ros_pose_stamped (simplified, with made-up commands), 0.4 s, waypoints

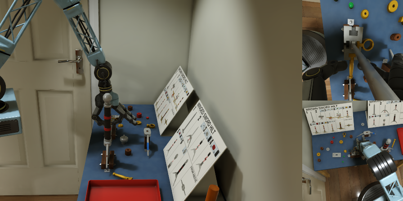R 581 -22 87, 10 -4 -99, 92 -38 11, 26, tips 0 -26 158, 30 119 162, 0 23 160, -30 122 159. Camera 113 -1361 791, 42 82 -37, 90 -44 4
pose: {position: {x: 0.5808, y: -0.0223, z: 0.0865}, orientation: {x: 0.831, y: 0.554, z: 0.033, w: 0.045}}
gripper: {position: 0.0257}
thumb: {thumb_x: 0.0000, thumb_y: -0.0258, thumb_z: 0.1578}
index: {index_x: 0.0303, index_y: 0.1192, index_z: 0.1618}
middle: {middle_x: 0.0000, middle_y: 0.0232, middle_z: 0.1598}
ring: {ring_x: -0.0303, ring_y: 0.1225, ring_z: 0.1590}

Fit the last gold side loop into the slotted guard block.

pose: {position: {x: 0.5810, y: -0.0222, z: 0.1011}, orientation: {x: 0.831, y: 0.554, z: 0.033, w: 0.045}}
gripper: {position: 0.0394}
thumb: {thumb_x: 0.0000, thumb_y: -0.0339, thumb_z: 0.1578}
index: {index_x: 0.0303, index_y: 0.1244, index_z: 0.1564}
middle: {middle_x: 0.0000, middle_y: 0.0314, middle_z: 0.1598}
ring: {ring_x: -0.0303, ring_y: 0.1257, ring_z: 0.1559}
